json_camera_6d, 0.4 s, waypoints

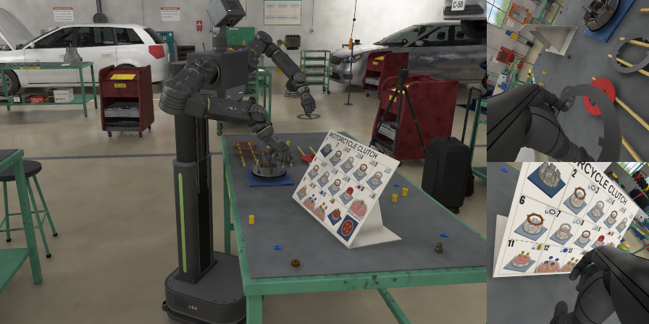R 133 11 1563, 0 95 32, 90 13 -41, 20, tips 14 17 90, 14 62 92, 5 37 62, -8 34 56, -18 33 50. L 336 -239 2210, 28 91 32, -6 -31 95, 46, tips 14 -1 106, 13 -81 106, 5 -37 63, -8 -34 56, -18 -33 50. Base. Camera 1504, 0 -95 -31
{"right": {"position": [0.133, 0.011, 1.563], "rotation": [0.430, -0.285, 0.856, 0.903, 0.134, -0.409], "gripper": 0.020, "thumb": [0.014, 0.017, 0.090], "index": [0.014, 0.062, 0.092], "middle": [0.005, 0.037, 0.062], "ring": [-0.008, 0.034, 0.056], "little": [-0.018, 0.033, 0.050]}, "left": {"position": [0.336, -0.239, 2.210], "rotation": [-0.958, 0.285, 0.030, -0.063, -0.311, 0.948], "gripper": 0.046, "thumb": [0.014, -0.001, 0.106], "index": [0.013, -0.081, 0.106], "middle": [0.005, -0.037, 0.063], "ring": [-0.008, -0.034, 0.056], "little": [-0.018, -0.033, 0.050]}, "base": [0.000, 0.000, 0.000]}

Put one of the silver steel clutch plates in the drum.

{"right": {"position": [0.133, 0.011, 1.563], "rotation": [0.430, -0.286, 0.856, 0.903, 0.134, -0.409], "gripper": 0.021, "thumb": [0.014, 0.017, 0.090], "index": [0.014, 0.062, 0.092], "middle": [0.005, 0.036, 0.061], "ring": [-0.009, 0.034, 0.055], "little": [-0.018, 0.033, 0.050]}, "left": {"position": [0.336, -0.306, 2.188], "rotation": [-0.959, 0.282, 0.031, -0.060, -0.309, 0.949], "gripper": 0.081, "thumb": [0.013, 0.038, 0.086], "index": [0.015, -0.115, 0.086], "middle": [0.005, -0.037, 0.063], "ring": [-0.008, -0.034, 0.056], "little": [-0.018, -0.033, 0.049]}, "base": [0.000, 0.000, 0.000]}
